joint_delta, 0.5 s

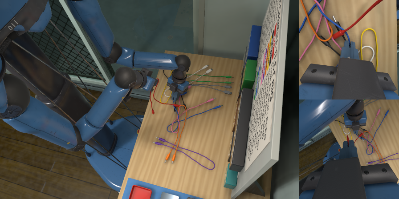R joints -49 -2 129 11 -97 -18, 318 121 273, 18 50 -85, 94 -33 0, 3. L joints 8 -3 88 18 -95 -121, 376 189 27, -13 -32 -94, -92 39 -1, 3. Torso joints 801. Base. Camera 599 -380 1156, -27 41 -87, 95 28 -16

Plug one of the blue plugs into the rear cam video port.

R500500500500500500497 L495495504492488467497 B500500500
